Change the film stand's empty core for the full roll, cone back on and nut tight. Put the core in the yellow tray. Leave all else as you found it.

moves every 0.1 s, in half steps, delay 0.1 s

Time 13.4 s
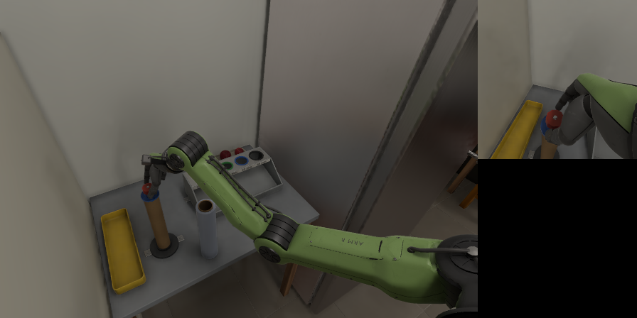C540 R440629375462591482457500590024t515520625i515574626m506544574r490540566e524629336

Rt500506500i500494500
Rt500505500i500494500
Rt500500499i500494500
Rt500506498i500494498m500500499
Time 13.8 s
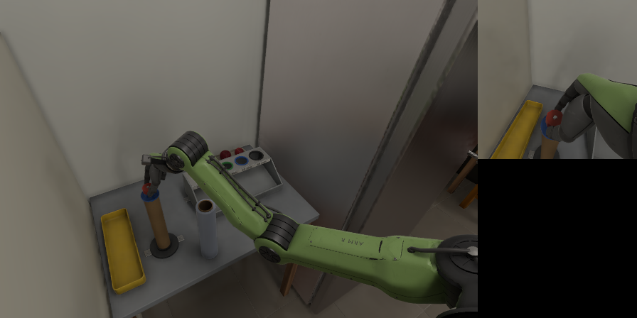C540 R440629375462591482457500590016t515525625i515568626m506544574r490540566e524629336

Rt501517495i502484495m500500497r500501498
Rt502527492i503476491r500500497
R501498498501498498500t503528491i504475491m500500497r500500497
R500498500504494496500i504474490m500500497r500500497
R500498500506488492500m500500497r500500497
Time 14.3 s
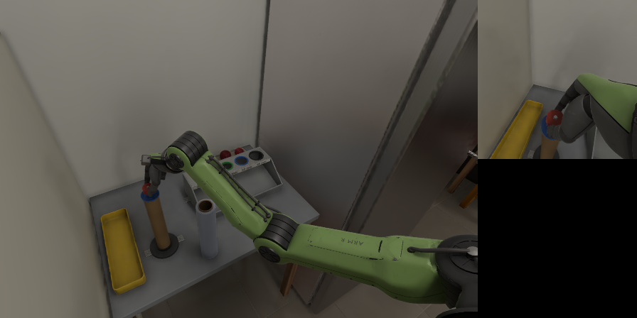C540 R440629375464591482455500589013t515527624i515566625m506544571r490540562e524629336

R498498499509484487500m500500497
R496498498511478483500m500500497r500501497
R496498498512474481500
R495498497513472482500t500527490m500500497r500501497
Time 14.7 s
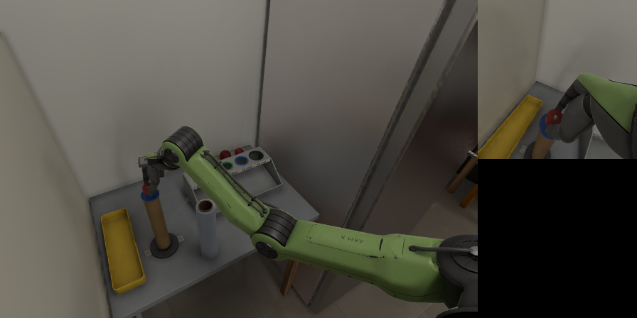C540 R440629375478596485442500581013t518527624i515566625m506544567r490541559e521624336

R495498497513470482500
R496498496515470483500t497527490m500500497r500501498
R496498496516470486500t495526490m500501498
R496498496516468486500
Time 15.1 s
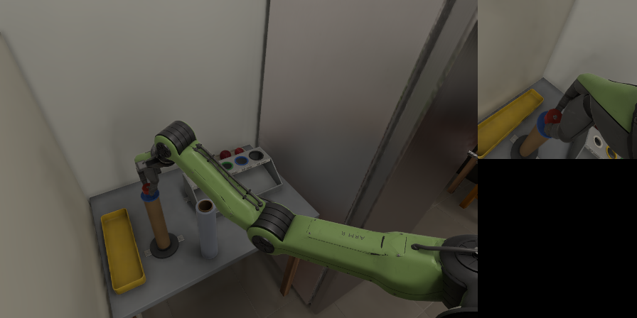C540 R440629375493599493425499566013t520527624i515566625m506544564r490542556e519619336

R496498494516468486500
R496498494517468488500t494526491r500501500
R496498494518470491500
R498500495518470491500
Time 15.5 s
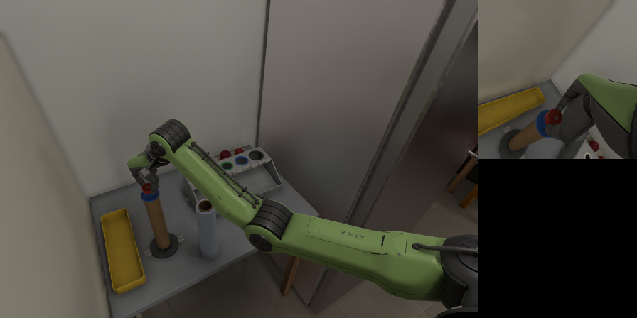C540 R440629374502600505412499547014t516527624i515566625m506545563r490543556e518617335

R500500496521470490500
R500500496520470492500
R502500496521470493500
R502500496521472495500
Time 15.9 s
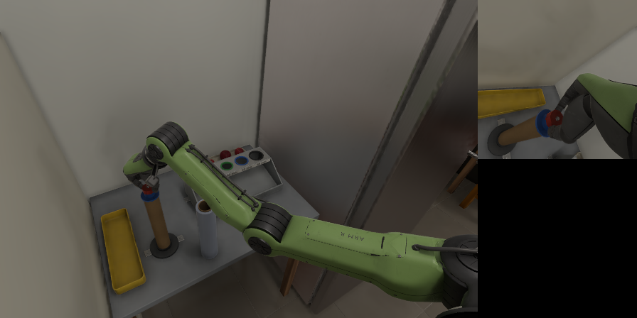C540 R439629374505598521403500525014t513527624i515566625m506545563r490543556e518618334

R502500496518476496500
R501500498515482496500
R503500499512486499500
R503500499507492499500t502527491i505474490m500500499
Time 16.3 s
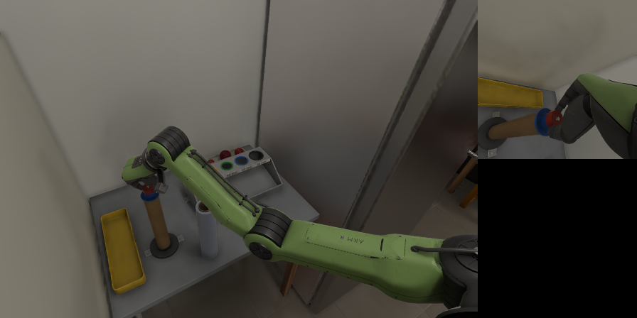C540 R439629374503594533401499511014t513527624i515566625m506545563r490543556e518621333

hold
R502498501
hold
hold
